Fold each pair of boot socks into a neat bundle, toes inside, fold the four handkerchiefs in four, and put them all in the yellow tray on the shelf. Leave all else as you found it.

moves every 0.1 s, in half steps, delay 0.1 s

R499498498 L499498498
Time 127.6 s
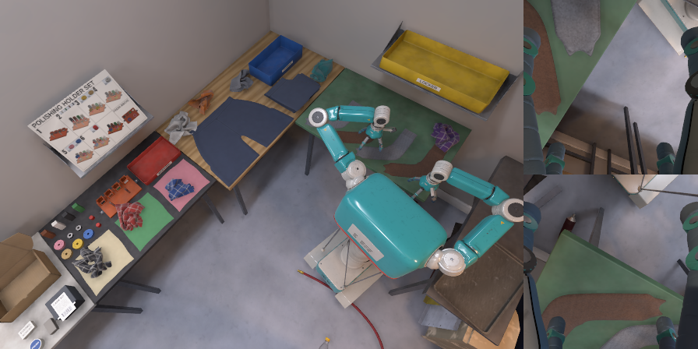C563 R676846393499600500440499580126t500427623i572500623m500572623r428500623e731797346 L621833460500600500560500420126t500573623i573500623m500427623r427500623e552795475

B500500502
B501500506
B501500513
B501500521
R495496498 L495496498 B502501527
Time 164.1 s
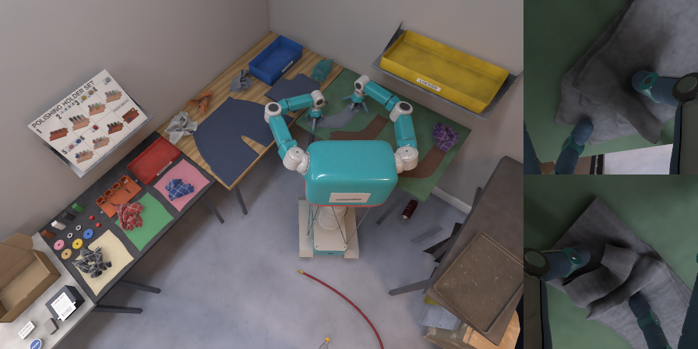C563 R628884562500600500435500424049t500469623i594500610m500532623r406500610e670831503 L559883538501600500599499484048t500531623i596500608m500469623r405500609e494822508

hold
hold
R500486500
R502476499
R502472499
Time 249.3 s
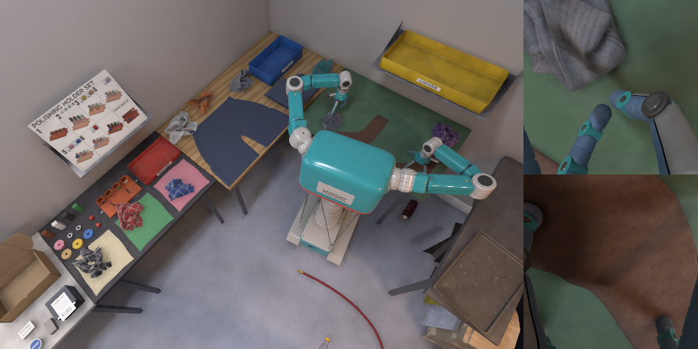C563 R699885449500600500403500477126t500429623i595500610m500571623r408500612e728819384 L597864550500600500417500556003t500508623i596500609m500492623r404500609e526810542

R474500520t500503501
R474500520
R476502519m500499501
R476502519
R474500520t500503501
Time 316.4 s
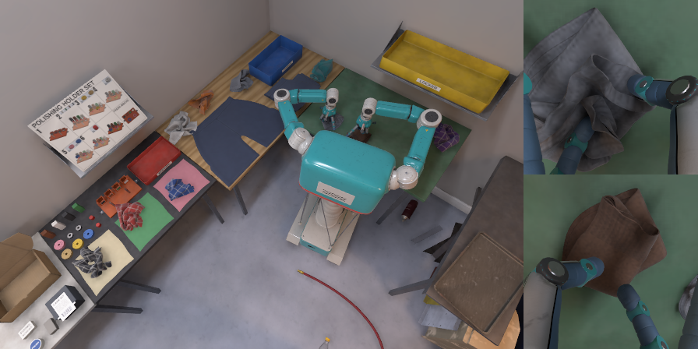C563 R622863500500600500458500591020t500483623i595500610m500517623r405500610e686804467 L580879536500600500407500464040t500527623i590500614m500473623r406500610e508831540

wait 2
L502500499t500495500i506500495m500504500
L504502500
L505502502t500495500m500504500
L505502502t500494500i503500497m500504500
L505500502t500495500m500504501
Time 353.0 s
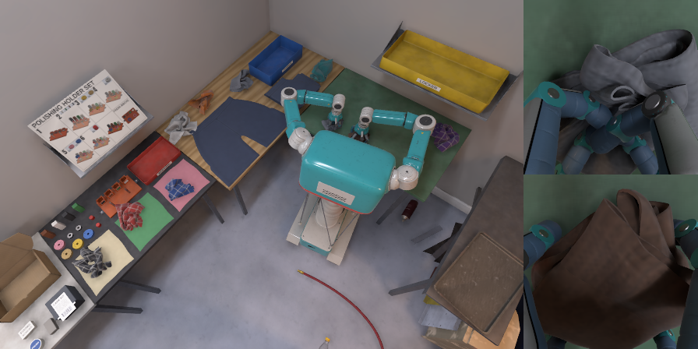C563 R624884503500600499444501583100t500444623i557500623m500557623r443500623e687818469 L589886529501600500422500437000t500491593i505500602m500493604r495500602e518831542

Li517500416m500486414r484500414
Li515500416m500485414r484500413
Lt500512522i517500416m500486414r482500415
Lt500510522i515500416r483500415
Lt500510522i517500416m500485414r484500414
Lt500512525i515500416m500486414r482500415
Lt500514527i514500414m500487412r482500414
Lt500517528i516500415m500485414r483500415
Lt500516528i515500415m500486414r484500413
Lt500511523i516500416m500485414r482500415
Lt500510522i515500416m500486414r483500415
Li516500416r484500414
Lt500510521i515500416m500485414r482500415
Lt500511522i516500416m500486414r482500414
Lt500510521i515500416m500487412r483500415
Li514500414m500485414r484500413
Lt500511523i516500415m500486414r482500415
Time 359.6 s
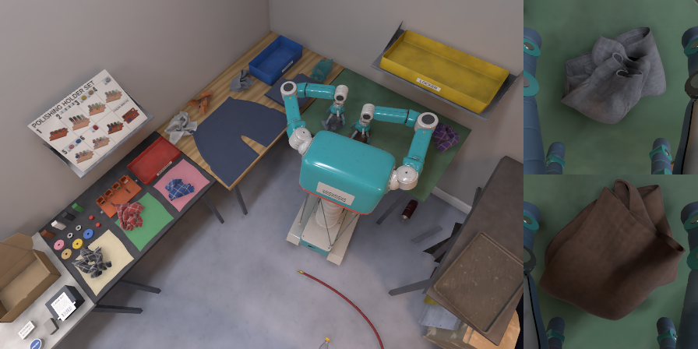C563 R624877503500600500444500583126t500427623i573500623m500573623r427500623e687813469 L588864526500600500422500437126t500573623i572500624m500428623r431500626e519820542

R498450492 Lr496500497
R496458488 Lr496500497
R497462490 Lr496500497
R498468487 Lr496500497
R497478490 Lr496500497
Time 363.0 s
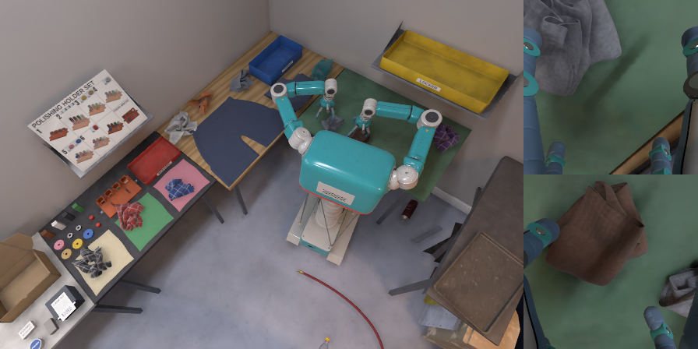C563 R620862502497600506447493585096t500443623i596500609m500552623r407500612e687805467 L574865541498600502422500437126t500573623i572500624m500428623r432500626e504818539

R487498506504502503500t500504500m500495500 L489500510503500501500r496500497
R488496508505502502500t500504500m500495500 L494500505r496500497
R487498509506504504500t500504500m500495500 L496502502501500502500r496500497
R482498509507504505500t500504500m500495500 L497504499r496500497
R479498511509504504500t500504500m500495500 L499506498r496500497
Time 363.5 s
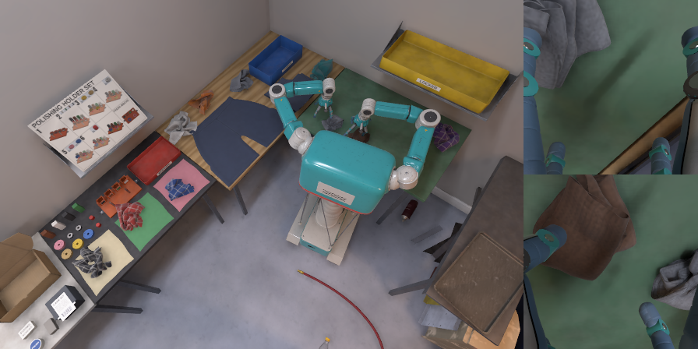C563 R617862505494599510449489585083t500449623i596500609m500545623r407500612e685805468 L572865543497600504422500437126t500573623i572500624m500428623r432500626e502818538

R476498514509506504500t500504500m500495500 L499508498r495500497
R471500514509506504500t500504500m500495500 L499510498r495500497
R471502517509504504500t500505500m500495500e479496508 L501512497r495500497
R471502517510504506500t500505500m500495500 L501512497r496500497
R471500517510506506500t500505500m500495500 L499512498r496500497
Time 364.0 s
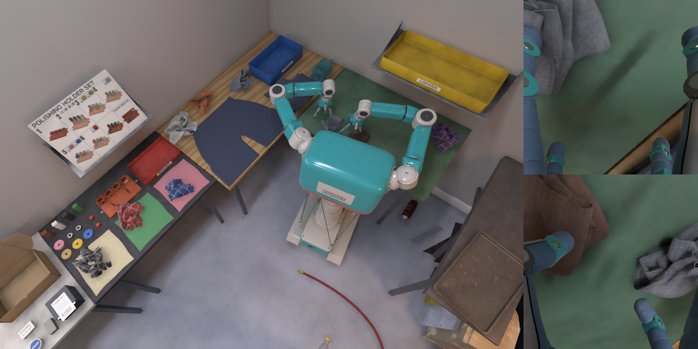C563 R610863509491598518454480586070t500455623i596500609m500538623r407500612e681806470 L572868543497600504422500437126t500573623i572500624m500428623r432500626e502820538

R470500515509506504500t500505500m500495500 L499512498r496500497e497502499
R472500516508504503500t500505500m500495500 L499512498r496500497e497498499
R474502515505502502500t500505500m500495500 L499512498r496500497e500504500
R474504515504502503500t500505500m500495500 L499512498r495500497e500506500
R474504515t500505500m500495500 L499512498r495500497e500508500
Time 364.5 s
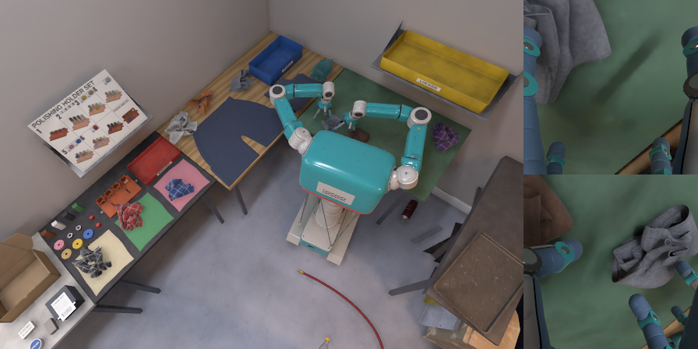C563 R603864514488596525458472586055t500463623i596500609m500531623r407500612e676806472 L572872543497600504422500437126t500573623i572500624m500428623r432500626e502821538

R474504515503500501500t500505500m500495500 L499510498r495500497
R474504515504502500500t500505500m500495500 L499512498r496500497
R475504517505502502500t500505500m500495500 L499510498r496500497
R475506517t500505500m500495500 L499512498r496500497
R474506515503500501500t500505500m500495500 L499512498r496500497
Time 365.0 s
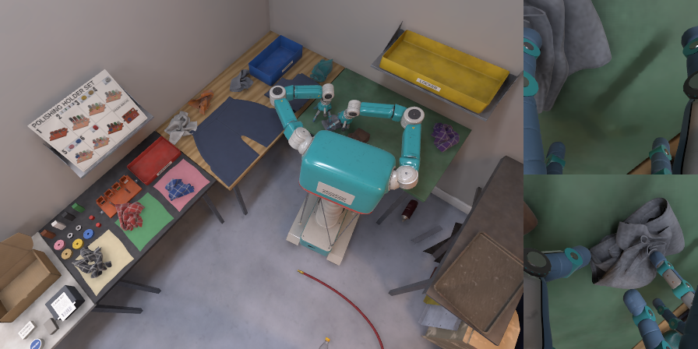C563 R596865519487595528460469586040t500471623i596500609m500524623r407500611e669808475 L572876543497600504422500437126t500573623i572500624m500428623r432500626e502823538

R476506514503502501500t500505500m500495500 L497512499r495500497
R476506514503502501500t500505500m500495500 L499510498r495500497
R479506513503502501500t500505500m500495500 L499510498i501500499r495500497
R485504510503500501500t500505500m500494500 L500508500r496500497
R489500505503500501500t500505500m500494500 L500504500r496500497
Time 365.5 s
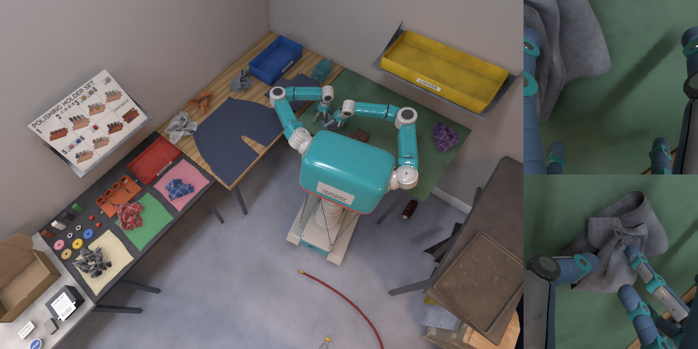C563 R590868523487594530461467586025t500479623i596500609m500517623r407500611e662810477 L572880543497600503422500437126t500573623i573500623m500428623r432500626e502825538

R493500504t500505500m500494500 L499502498r496500497
Rt500505500m500494500 Lr496500497
Rt500505500m500494499 L499500498i499500501r496500497
Rt500505500m500494499 Li498500501r495500497
Rt500505500m500494500 Lr495500497
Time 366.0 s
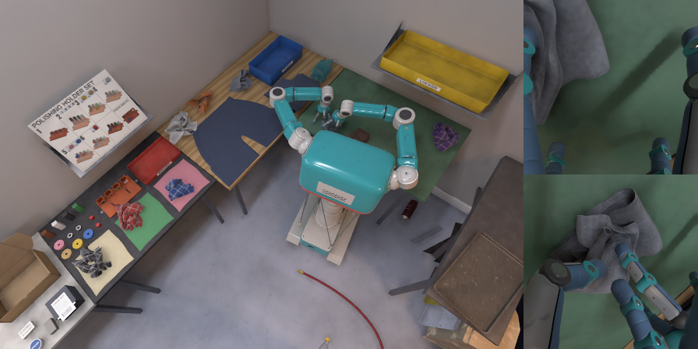C563 R588869524486594531462466586009t500486623i596500609m500509624r407500611e661811477 L572880543497600503422500437126t500573623i574500622m500428623r432500626e501825538

Rt500505500 Li497500501r495500497
Rt500505500m500497500 Lr496500497
Rt500505500 Lr496500497
Rt500503499m500498498 Lr496500497
Rt500504498i499500501m500493496r498500498 Lr496500497
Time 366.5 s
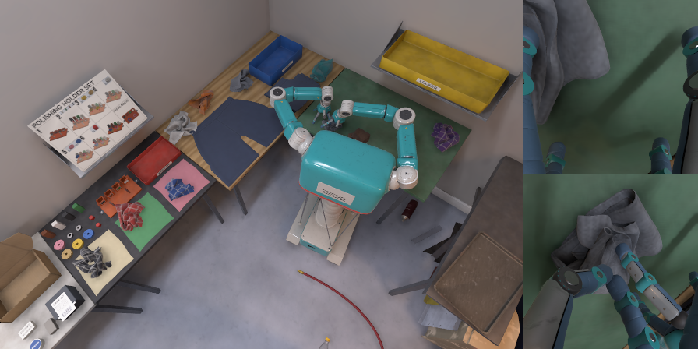C563 R588869524486594531462466586000t500493624i596500609m500504624r407500611e661811477 L572880543497600503422500437126t500573623i573500623m500428623r432500626e501825538

Rt500504497i497500502r500500499 Lr496500497
Ri496500503r501500501 Li497500502r495500497
Ri496500503 Lr495500497
Ri495500504r500500499 Lr495500497
Rr501500500 Lr496500497
Ri496500503r501500501 Li497500501r496500497
Ri497500502r504500503 Lr496500497
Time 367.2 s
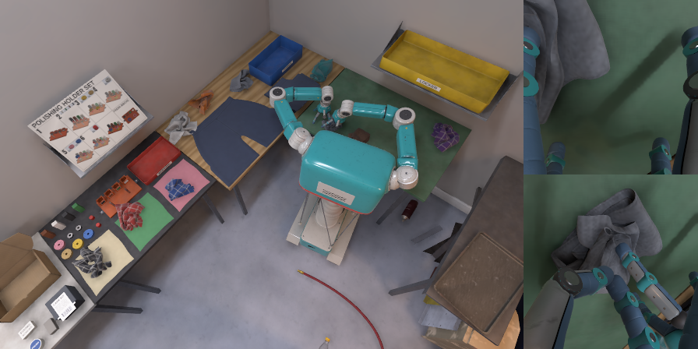C563 R588869524486594531462466586000t500494623i589500614m500504623r410500613e661811477 L572880543497600503422500437126t500573623i573500623m500428623r432500626e501825538

Rt500503498m500494497r504500503 L499502498i497500501r496500497
Rr502500501 Lr495500497
Rm500495497r501500501 L499502498r495500497
Rt500503498 Lr495500497
L497502499r496500497
Rr499500499 Lr496500497
Rr497500498 L499502498504500503500i496500501r496500497
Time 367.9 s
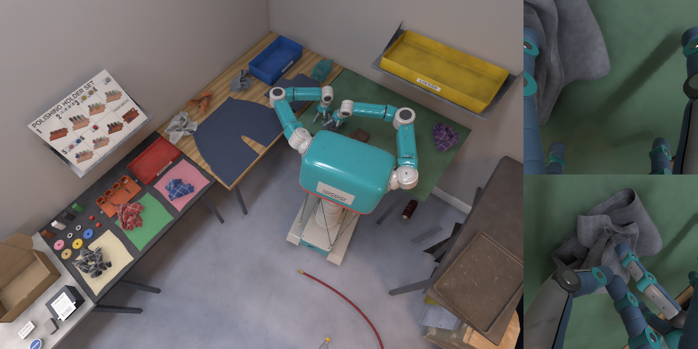C563 R588869524486594531462466586000t500493623i587500616m500503623r413500616e661811477 L572881543498600503422500437126t500573623i573500623m500428623r432500626e501825538

Rr498500498 Lr496500497
Rt500503498r499500499 Li496500501r496500497
R500498500 Lr495500497
R500500504m500496497r502500501 Lr495500497
R502506508t500502498 L498504501r495500497
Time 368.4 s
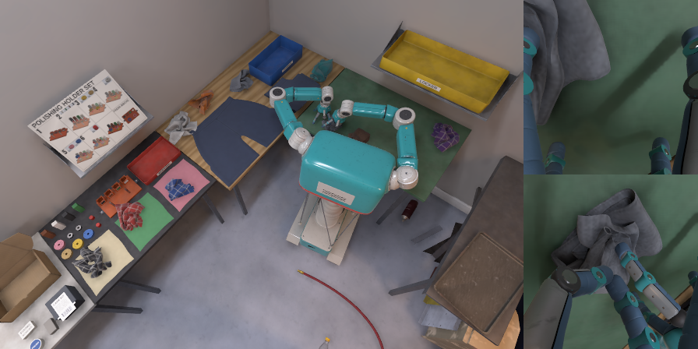C563 R588869524486594531462466586000t500493622i587500616m500503623r411500614e661811477 L572881543498600503422500437126t500573623i573500623m500428623r432500626e501825538

R505514513t500502499 Lr496500497
R506524517r501500501 L497502499r496500497
R507532514 Li495500502r496500497
R505536506501500502500 L499502498r496500497
R506534499 Lr496500497
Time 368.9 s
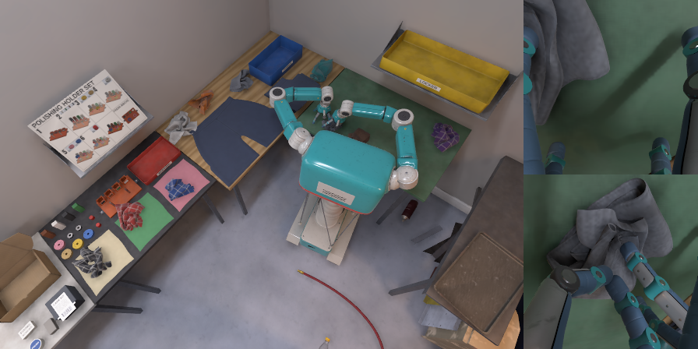C563 R590874528486594531462466586000t500493622i587500616m500503622r413500616e660815477 L572881543498600503422500437126t500573623i574500622m500428623r432500626e501825538

R508528494 L499504498r495500497
R508516494t500509495m500484495r499500499 Li494500503r495500497
R506506495t500517488i499500501m500471483r501500500 Lr495500497
R503502496t500523482i496500503m500462470r503500502 L497502499r496500497
Ri495500503m500463467r506500503 Lr496500497
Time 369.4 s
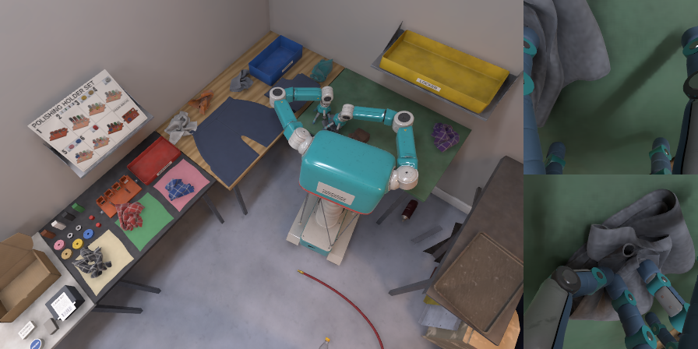C563 R592880527486594532462465586000t500494622i587500616m500501625r414500616e663818477 L572881543498600503422500437126t500573623i573500623m500428623r432500626e501825538

Rt500522483m500463467r506500503 Lr496500497
Ri497500502r506500503 Lr496500497
Rt500522484i496500502m500462466r505500502 Lr495500497
R501500497r504500502 Lr495500497
R504500496i498500501 Lr495500497
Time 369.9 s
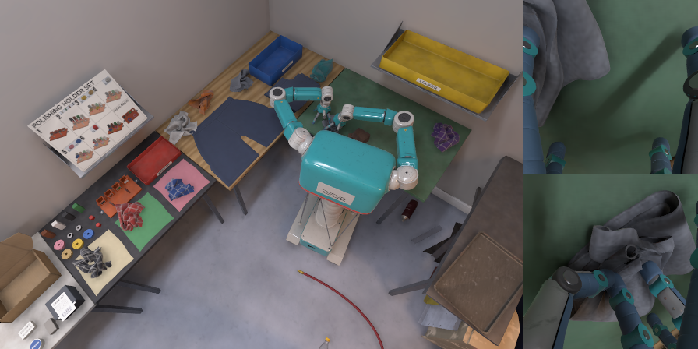C563 R592881527486594532462465586000t500496621i581500620m500501625r422500620e663819477 L572881543498600503422500437126t500573623i573500623m500428623r432500626e501825538

R505500493i498500501 Li493500503r496500497
R505500493i498500501r501500501 Lr496500497
R507502492 Lr496500497
R507502492 Li493500502r496500497
R507502492i499500500 Lr496500497
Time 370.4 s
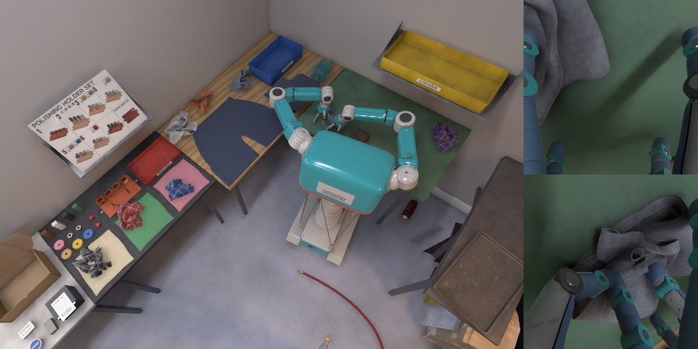C563 R593881526486594532462465586000t500496621i577500621m500502626r424500622e664818477 L572881543498600503422500437126t500573623i573500623m500428623r432500626e501825538

R505500493 Lr495500497
R505500493i499500500 Lr495500497
R505500493 Lr495500497
R505502493 Lr496500497
R505502493 Li493500503r496500497
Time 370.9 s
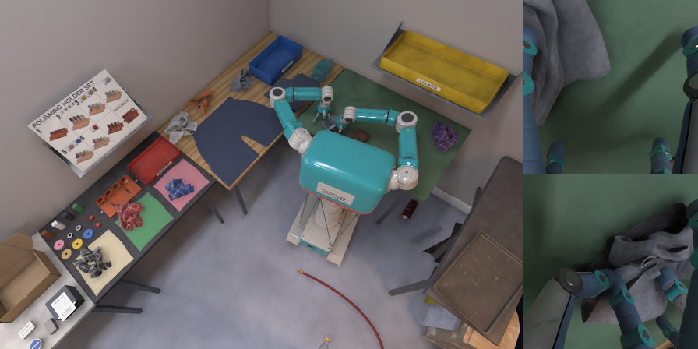C563 R595881524486594532462465586000t500496621i576500622m500502626r424500622e667818477 L572881543498600503422500437126t500573623i573500623m500428623r432500626e501825538

R505500493 Lr496500497
R505500493 Lr496500497
R506500495 Lr495500497
R504500496 Lr495500497
R504500494 Lr495500497
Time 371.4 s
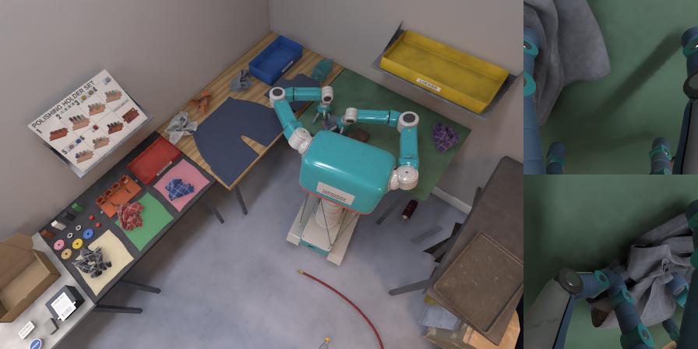C563 R596882522486594532462465586000t500496621i576500622m500502626r424500622e669819476 L572881543498600503422500437126t500573623i573500623m500428623r432500626e501825538

R505500493 Lr496500497
Lr496500497
R501498497 Lr496500497
Lr496500497
Lr496500497
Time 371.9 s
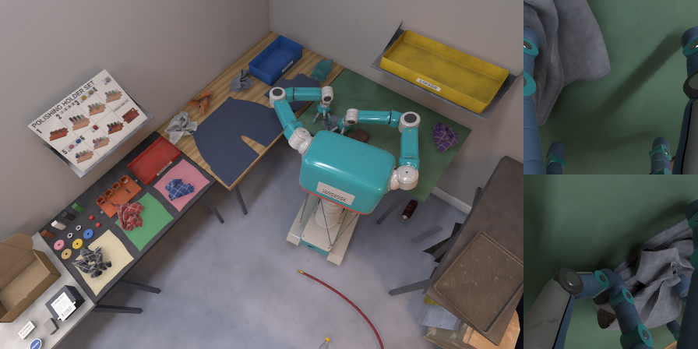C563 R597883521486594532462465586000t500496621i576500622m500502626r424500622e670819476 L572881543498600503422500437126t500573623i573500623m500428623r432500626e501825538

Lr495500497
R500496500t500517487i502500499m500467472r498500499 L498502501r495500497
R501494497t500502496i510500495m500488489r489500494 L498498501r495500497
R501488497498498501500t500486501i517500490m500513498r485500491 L499492498r496500497
R503482496498496501500t500484501m500522499r485500490 L499484498r496500497
R503476496500496500500t500484502i511500492m500521500r489500492 L498476501504500503500i493500502r496500497
